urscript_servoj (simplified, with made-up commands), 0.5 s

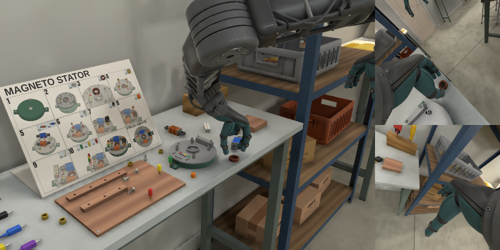R joints 77 31 -103 131 33 -91 103, 384 -29 169, 0 0 -100, 100 1 0, 96, tips 15 -12 123, 21 106 124, 4 106 125, -13 107 122. L joints -17 82 -19 103 117 -45 -85, 351 400 42, -1 1 -100, -27 96 1, 39, tips 15 -20 124, 24 -74 126, 6 -74 125, -10 -40 66. Torso joints 468. Base. Camera -501 780 529, 88 -25 -41, -27 -96 1
right: servoj([1.3463, 0.5445, -1.7928, 2.2778, 0.5759, -1.5885, 1.8053])
right: rq_move(0)
right: set_thumb([0.015, -0.012, 0.123])
right: set_index([0.021, 0.106, 0.124])
right: set_middle([0.004, 0.106, 0.125])
right: set_ring([-0.013, 0.107, 0.122])
left: servoj([-0.2897, 1.4360, -0.3261, 1.8001, 2.0401, -0.7914, -1.4777])
left: rq_move(152)
left: set_thumb([0.015, -0.020, 0.124])
left: set_index([0.024, -0.074, 0.126])
left: set_middle([0.006, -0.074, 0.125])
left: set_ring([-0.010, -0.040, 0.066])
set_torso([0.468])
set_base([0.000, 0.000, 0.0000])

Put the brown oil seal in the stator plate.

left: servoj([-0.2540, 1.3751, -0.3479, 1.7706, 1.9882, -0.8249, -1.4787])
left: set_thumb([0.015, -0.019, 0.124])
left: set_ring([-0.010, -0.041, 0.065])
set_base([0.000, 0.000, 0.0001])
